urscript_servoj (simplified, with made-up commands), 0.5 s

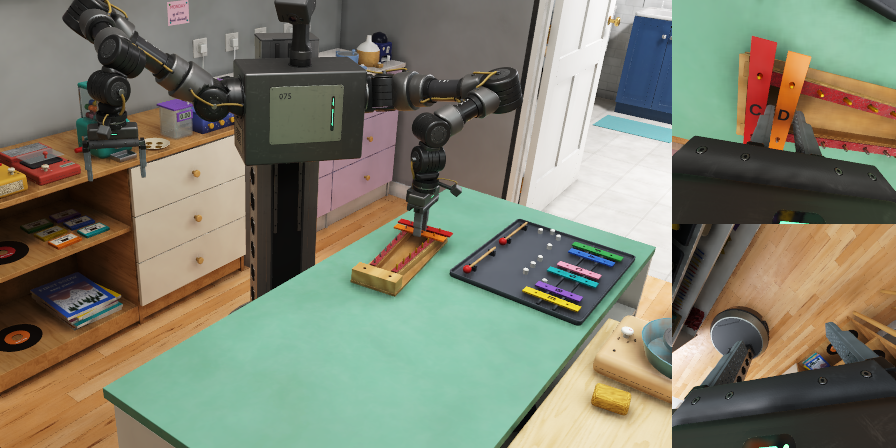R joints -1 128 1 117 -70 33 124, 350 -528 1027, 0 0 -100, 0 -100 0, 110. L joints 108 37 -118 128 -68 1 41, 420 253 831, 0 0 -100, 68 -73 0, 27. Torso joints 631. Base. Camera 1994 -528 1688, -85 29 -44, 30 95 5
right: servoj([-0.0235, 2.2392, 0.0181, 2.0459, -1.2148, 0.5788, 2.1675])
right: rq_move(0)
left: servoj([1.8870, 0.6504, -2.0550, 2.2390, -1.1906, 0.0234, 0.7108])
left: rq_move(192)
set_torso([0.631])
set_base([0.000, 0.000, 0.0000])

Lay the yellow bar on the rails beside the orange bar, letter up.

right: servoj([-0.0246, 2.2403, 0.0190, 2.0445, -1.2149, 0.5800, 2.1669])
left: servoj([2.0088, 0.6694, -2.0406, 2.1952, -1.2301, 0.1550, 0.6518])
left: rq_move(171)
